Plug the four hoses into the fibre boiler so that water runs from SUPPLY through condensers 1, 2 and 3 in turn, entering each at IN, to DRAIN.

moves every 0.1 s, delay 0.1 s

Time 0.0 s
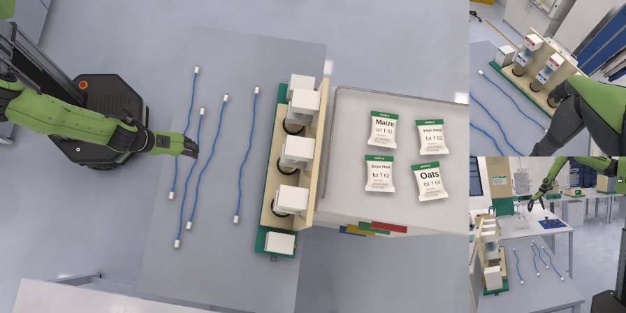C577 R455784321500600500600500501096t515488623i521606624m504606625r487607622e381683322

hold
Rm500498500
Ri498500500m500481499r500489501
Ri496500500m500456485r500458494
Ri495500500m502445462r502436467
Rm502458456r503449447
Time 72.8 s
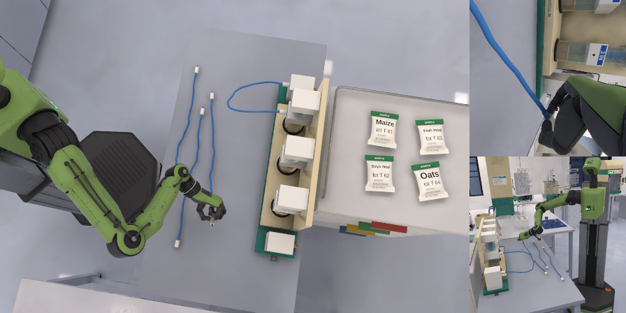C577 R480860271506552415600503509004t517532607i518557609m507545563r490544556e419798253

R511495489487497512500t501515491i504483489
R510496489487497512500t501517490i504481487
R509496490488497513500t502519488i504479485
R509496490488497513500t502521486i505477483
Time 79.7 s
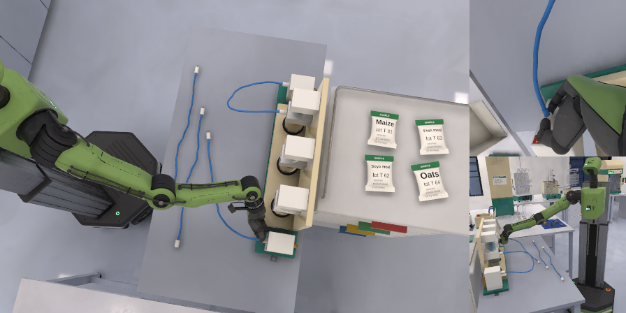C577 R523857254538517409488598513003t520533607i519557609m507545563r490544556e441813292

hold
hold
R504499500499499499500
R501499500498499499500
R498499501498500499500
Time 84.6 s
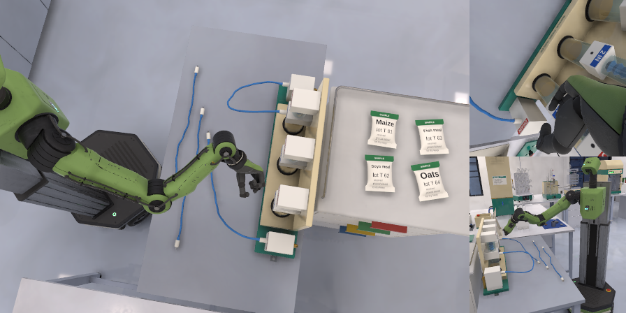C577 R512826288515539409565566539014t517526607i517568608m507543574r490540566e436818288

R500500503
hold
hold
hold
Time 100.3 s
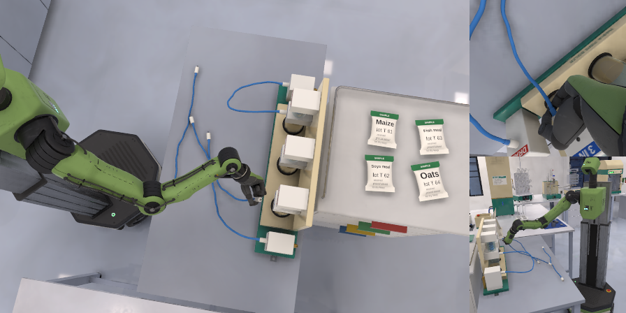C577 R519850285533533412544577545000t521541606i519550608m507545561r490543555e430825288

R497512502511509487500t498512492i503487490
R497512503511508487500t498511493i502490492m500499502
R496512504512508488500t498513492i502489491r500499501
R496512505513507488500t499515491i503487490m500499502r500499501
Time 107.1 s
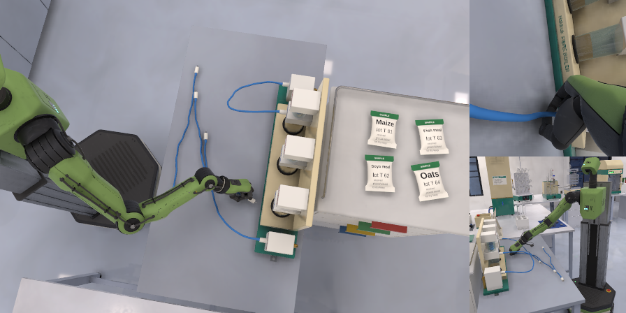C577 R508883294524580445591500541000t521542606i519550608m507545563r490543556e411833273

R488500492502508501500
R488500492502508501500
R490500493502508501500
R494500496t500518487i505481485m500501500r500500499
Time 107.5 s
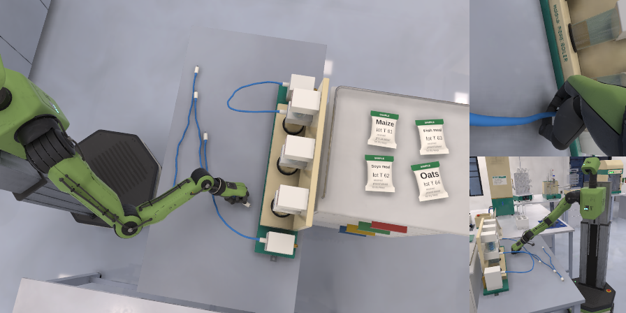C577 R502883290517582446595500530000t521542606i519550608m507545563r490543556e409831270

Rt500515490i504484488
Rt499511493i503488491m500501499
Rt499510494i503488492
hold
Rm500499501
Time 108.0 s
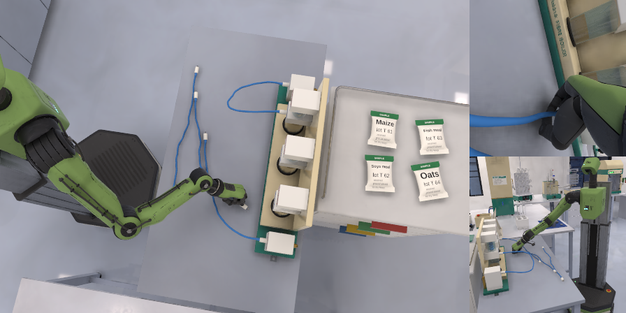C577 R501883290514583446597500526000t521542606i519550608m507546562r490543555e409831269

R499500499
R499500498
Rr500500501
hold
hold
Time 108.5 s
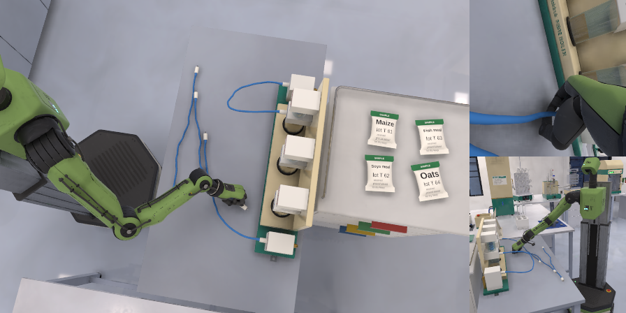C577 R501883289514583446597500526000t521542606i519550608m507545563r490543556e409831269

Rt498508495i502491493m500500501
Rt497499499i500501497m499499505r500498504
Rt497489500i499513499m499499510r500499505
Rt497486500i498516500m500500507r500497507
Rt498487501m500500503r500498507
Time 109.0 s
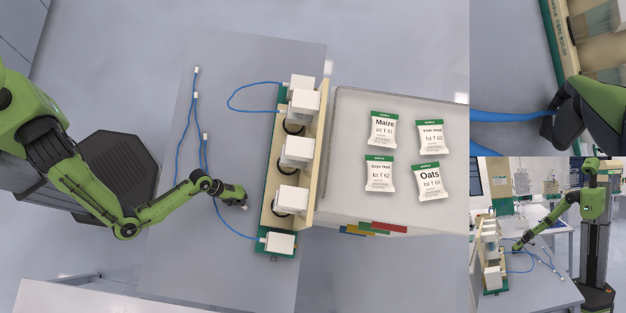C577 R501883289514583446597500526000t519539605i519554607m506544568r490542559e409831269

R500499500i498509500m500500503r500499505
Rm500500503
Rt500499500m500500504
R500497500500501500500m500500503
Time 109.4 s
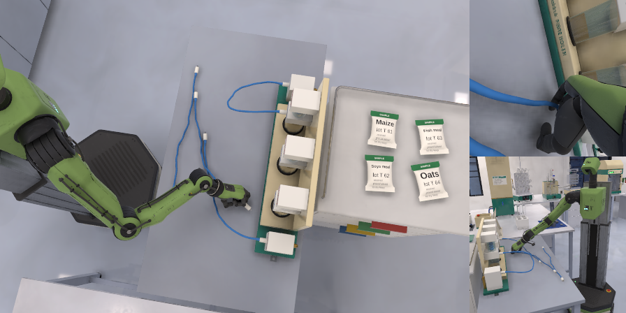C577 R501883289514583446597500526015t517527606i517569608m506544573r490540566e409831269

R500491500499501499500i500500499
R501485501i500499499
R500483501498500498500i500498499
R500481501498501498500i500497499
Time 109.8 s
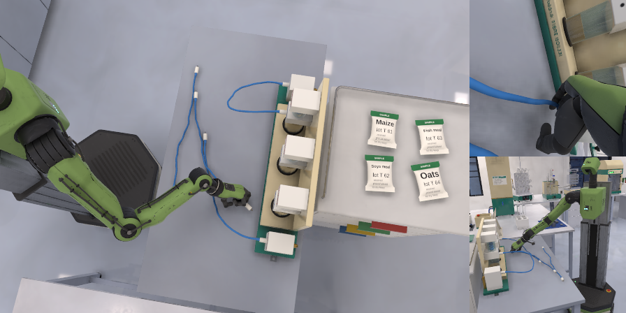C577 R501879289515582445597499525016t517526606i517571608m506543575r490540566e410830268

R499479501498501498500
R499483501i500497499
R499492500499501499500i500497499m499500500
R500498500
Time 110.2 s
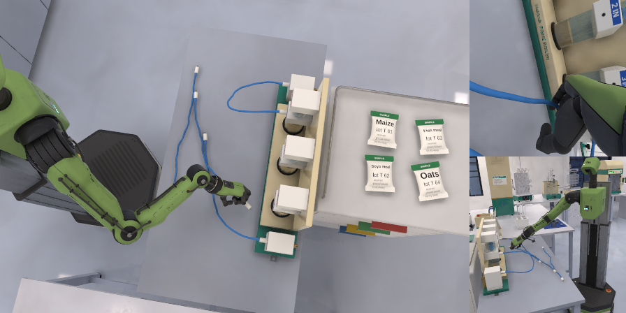C577 R501871289517580443597497524015t517526606i517569608m506543575r490540566e411827265

R500500500500500500500i500497499
Rm500501500
hold
Ri500498499
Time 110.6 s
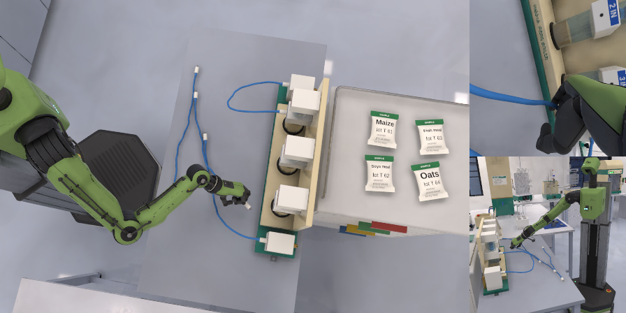C577 R501871289516580443597497524014t517526606i517567608m506543575r490540566e411827265

Rt500498500i500500499
R500504500i500501499
R501511500501500501500
R500515500501499502500m501500500
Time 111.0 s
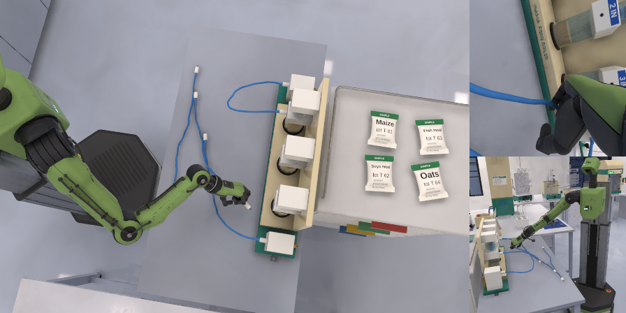C577 R501872289516580443597497524016t517525606i517568608m506544574r490540566e411827265

R500514501501499501500t500498500i500502499
R500509500t499490502i499511500
R500504500501500500500t498485510i498522513
Rt498484516i498527518
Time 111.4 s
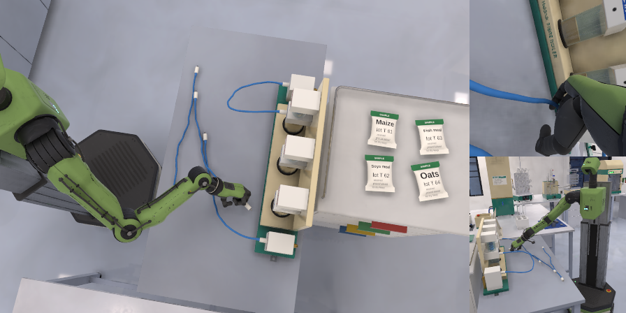C577 R501877289515582444597499525021t517522607i517572607m507544575r490540566e410829267

R499500501t500487515i499515514
Rt502493508i500500504m499500500
Rt501498503
R500500500t500499500i500496500
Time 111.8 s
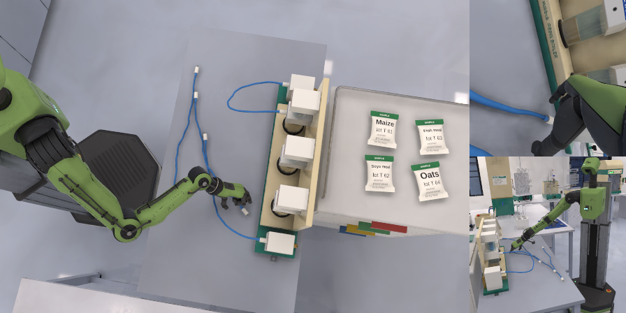C577 R501877289515582445597499525051t516504624i515595625m507544574r490540566e410829267

Rt498499500i500498500
hold
Rt499500500
Ri500499499
R500492500499500499500t500505495i500491487
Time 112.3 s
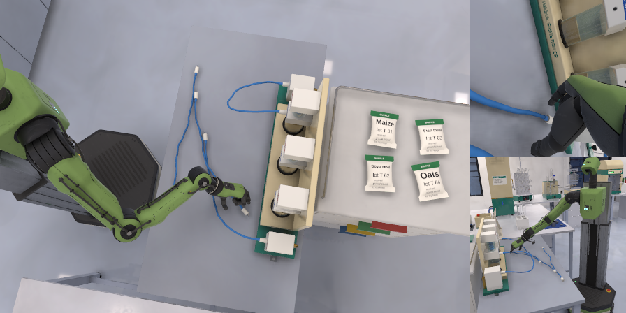C577 R501877289515582445597499525049t515503624i515590625m506544574r490540566e410829267

R500482500498501498500t501511488i501488483
R500475497497499496500t501511483i501490485
R500474492496495494500t501509486i502491493
R499482493496494495500t500510493i501490499
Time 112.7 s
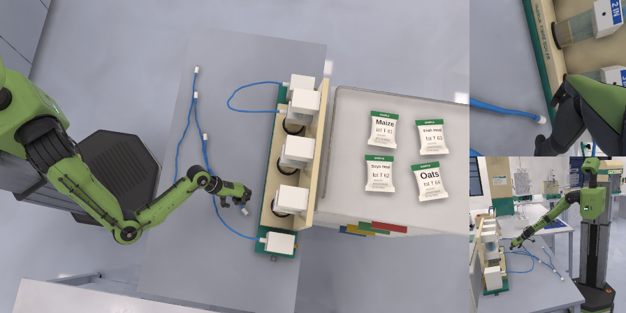C577 R501871289518580443597496525032t516514614i516577609m506544574r490540566e411826264

R499492497t501510498i501495500
Rt500504500i500496500
hold
Rt500499500i500498500
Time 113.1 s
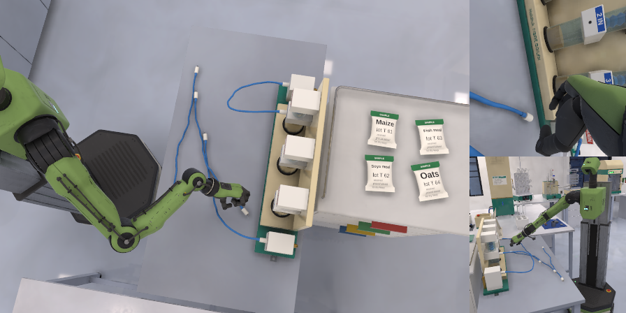C577 R501866287524577441595493530018t517524607i517570608m506544574r490540566e411821259

Rt500501500
Rt501503500
Rt500502499i500497499m500500499 B500500507
Rt500500499i500499500m501500500 B500500522
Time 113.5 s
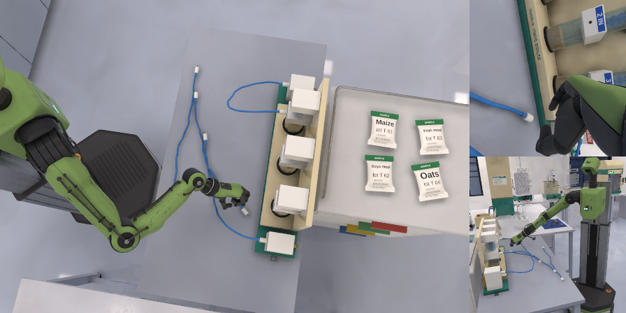C577 R501866287524577441595493530017t517524607i517568608m506544574r490540566e411821259

R500500501t500501500 B500500537
R501500502500500500500i500501500m500500501 B500500541
B500500532
B500500515
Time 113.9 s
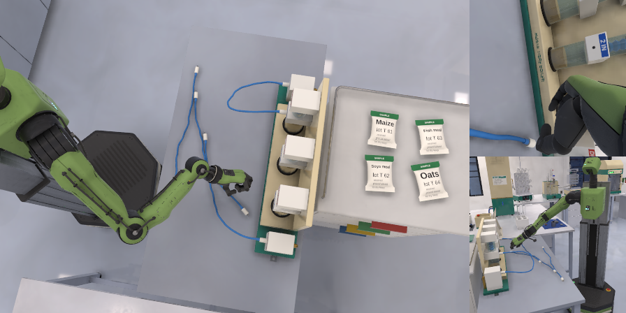C577 R505866302529577444592493539015t517526607i517567608m507544574r490540566e417821267

R499500498
hold
hold
hold
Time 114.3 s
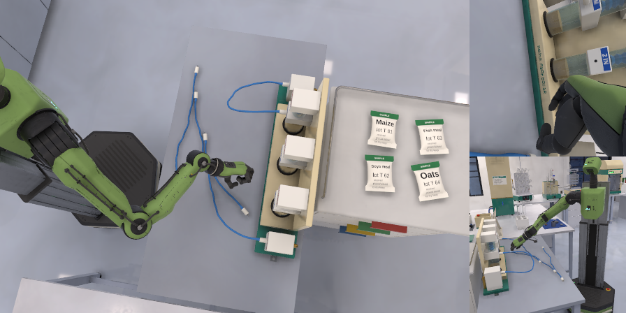C577 R506866306531577444591493541015t517526607i517568608m506544575r490540566e419821269

R500500498
R502503482498497498500
R504505465496494497500
R504506458495491498500
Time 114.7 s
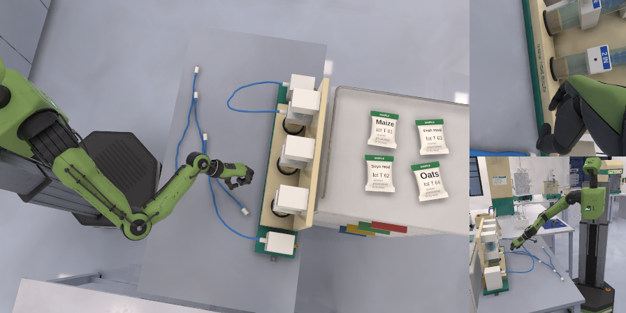C577 R506867304533576444590492542015t517526607i517568608m506544575r490540566e419818266

R503506460496488500500
R500507469497485504500
R497508480497485507500
R496507491499491506500
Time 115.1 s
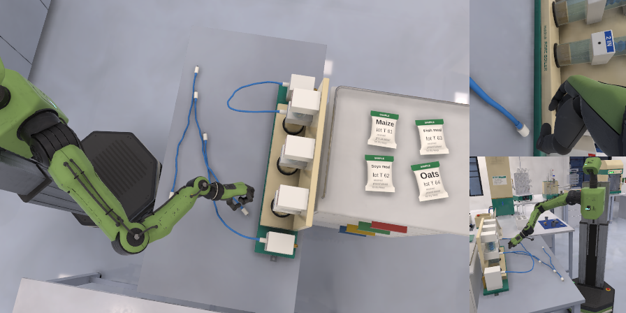C577 R508869287542573446581496558015t517526607i517568608m506544575r490540566e423794255

hold
R499500499
hold
R500501498
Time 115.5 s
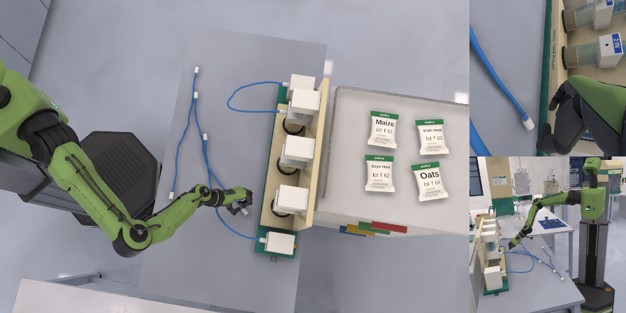C577 R507871285543575449577501564015t517526607i517568608m506544575r490540566e427787255

R502510494499500499500
R503521490
R503524493
R503521498
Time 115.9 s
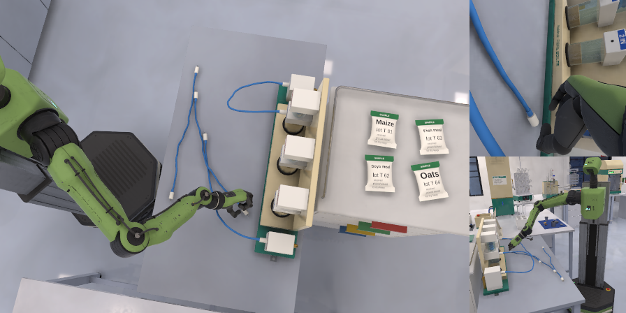C577 R508875282543574448577501564015t517526607i517568608m506544575r490540566e422795254

R502516501
R502511501
R501505500
hold
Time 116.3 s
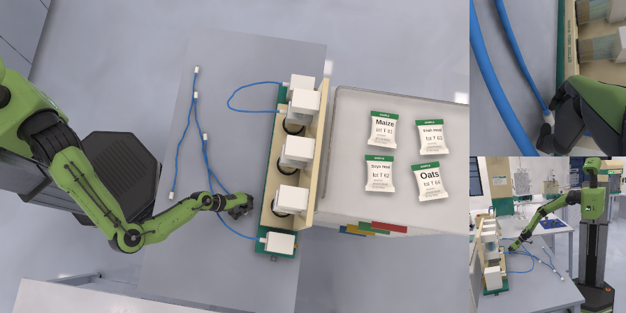C577 R509883282543574448577501564015t517526607i517568608m506544575r490540566e417808257

hold
Rt500504500i500496500
Rt501505500
Ri501495500
Ri501495500
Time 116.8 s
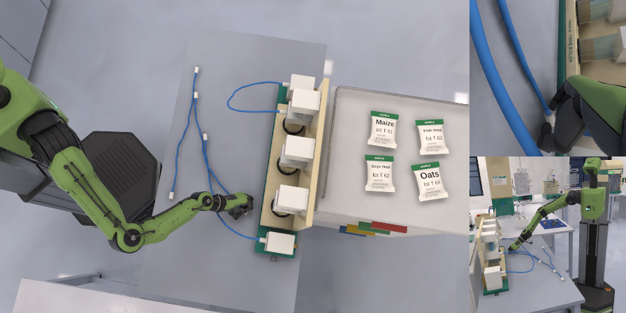C577 R509883282543574448577501564011t517529607i517565608m506544575r490540566e417808257

Ri500495500
R500501500t500502500i500495500
Rt500502500i500495500
Rt500501500i500499500
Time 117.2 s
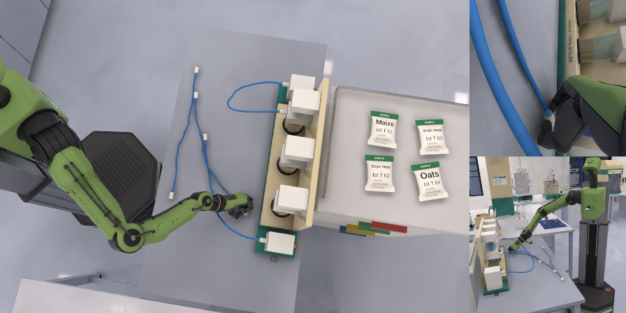C577 R509883282543574448577501564006t517531607i518561608m506544575r490540566e417808257

Rt501505497i501494497m500500498r500500499
Rt502512493i503488492m500500497r500500497
Rt502517490i504483489m500500497
Rt502516491m500500497r500500497
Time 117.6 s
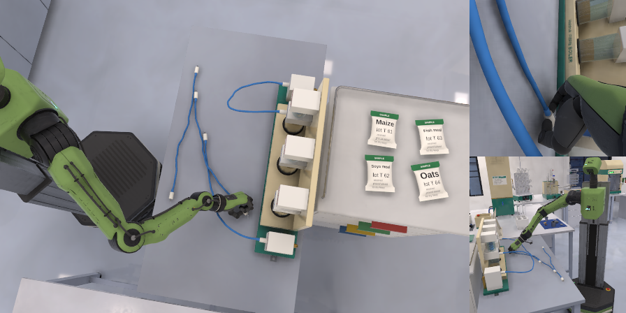C577 R509883282543574448577501564004t518533606i519559607m506544573r490540565e417808257

Rt502517491i503482490m500500497r500500497
Rt501516492i503484491m500500497
Rt502517491i504482490m500500497r500500497
R500498499t502520489i504480487m500500497r500501497
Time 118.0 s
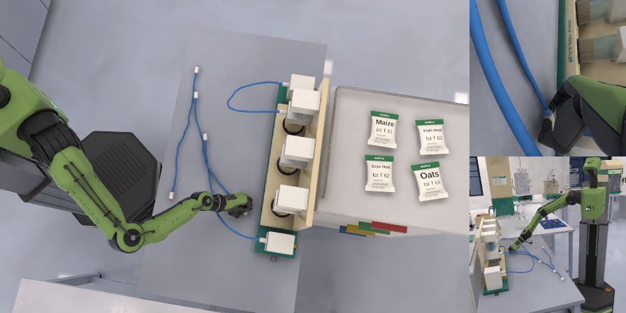C577 R509883282543574448577501564004t518533606i518559608m506544569r490540561e417808257

R499483499500499500500t502521487i504479485m500500497
R501467500499498500500i504480486m500500497r500501497
R505467498493499498500t501517490i503483489m500500497
R509477493488501496500t502519489i504481487m500501498r500501498
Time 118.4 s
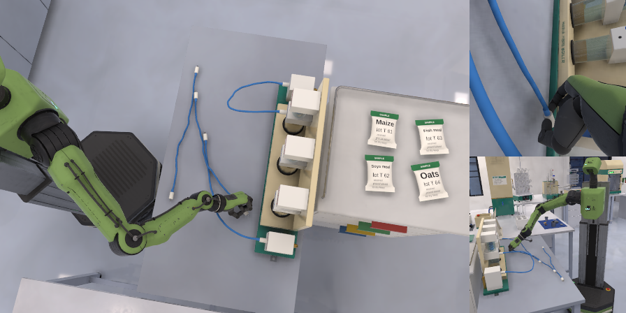C577 R509876281544574448576501565003t518533606i519559608m506544565r490542558e422796254

R511483489484501496500t502518489m500501498
R511484489482500497500t501514492i502485490m500501498r500501499
R509484490481500498500t501511494i503488493m500501498r500501499
R508485491481501499500m500501499
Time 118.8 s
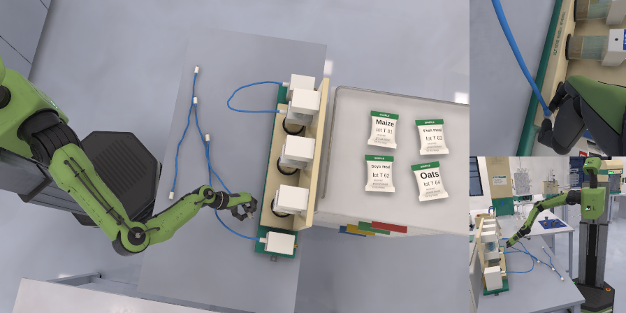C577 R514867277547558434576511564004t518533606i519559608m506545563r490543556e424795255

R507485493481501501500t501513493i500486491
R505485494482502503500t501510495i498488492
R503485494482502504500i499489493m500500501
R501486495482501506500t502509495
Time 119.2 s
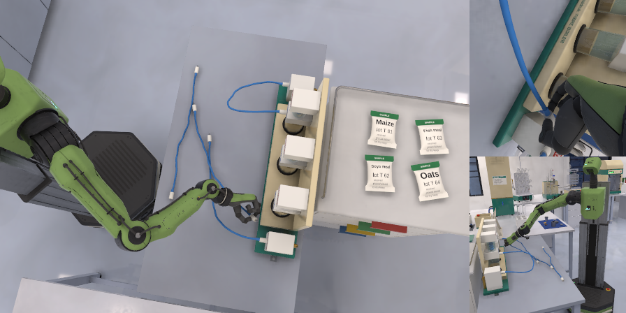C577 R516860273545539419577529557004t517534606i518559608m506546561r490543555e423802258

R500487497483501508500
R499488499484501509500
R498488501484500510500
R497488502485500511500
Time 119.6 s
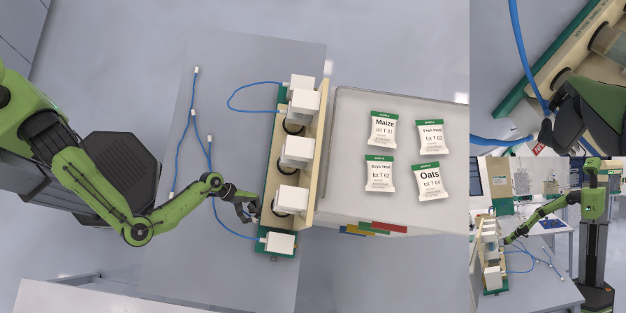C577 R516854271540522411574550545004t519533606i518559608m506546562r490543555e424808263

R496489504486500512500
R496490505487500514500
R496491507488499515500
R496491509489498515500
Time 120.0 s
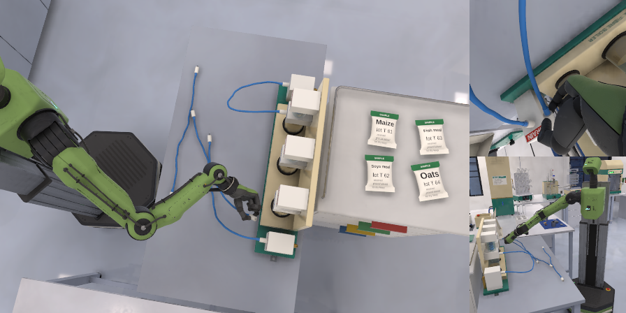C577 R515849273537510408562571533004t519533606i518559608m506546562r490543555e426814269

R496491510490497515500
R495492511491497516500
R495492512492497516500
R496492513493496516500
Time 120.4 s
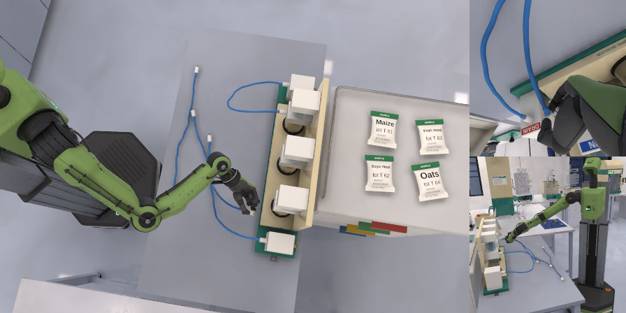C577 R513846277539505408542588523004t519533606i518559608m506546562r490543555e428818276

R498491514494495517500
R501491515495494517500
R506491515497494517500
R512492513499494516500
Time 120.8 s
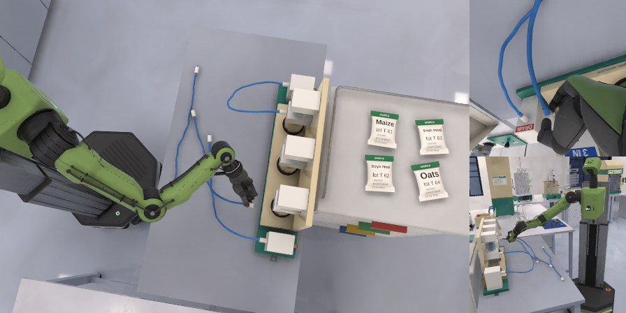C577 R513842284544508411517597517004t519533606i518559608m506546562r490543555e432820284

R519494509501495511500t499509496r500500501
R523496504503496506500
R516498502
Rt499510495i502488493
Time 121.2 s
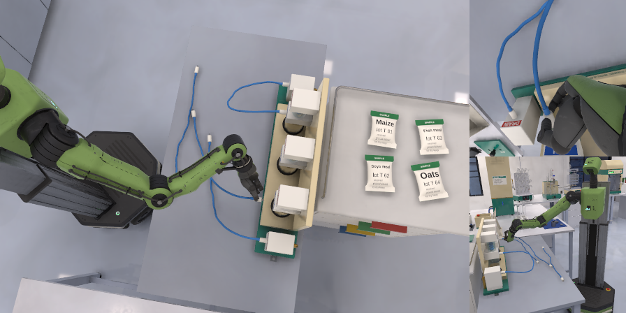C577 R520840288549517414499598519004t519533606i518559608m506546562r490543556e438819294

hold
R500499500t499509495i502489493
hold
R500500500500500500500
